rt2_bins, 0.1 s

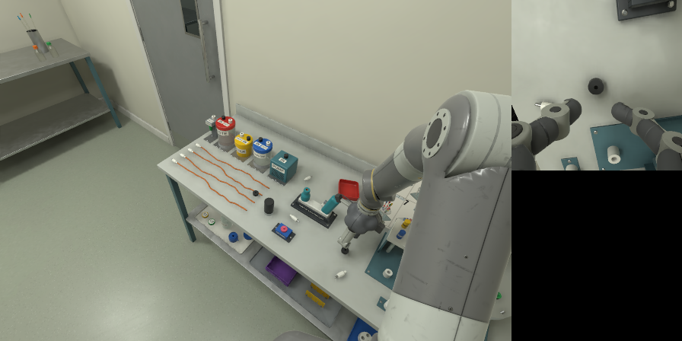R 530 -14 97, -1 -1 -100, 82 -58 0, 33, tips 0 -29 176, 30 125 156, 0 27 178, -30 125 157. Base. Camera 18 179 878, 67 20 -72, 28 -96 0

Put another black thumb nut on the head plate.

0 127 129 120 127 129 134 200 128 128 128 128 128 128 128 128 128 128 128 128 128 128 128
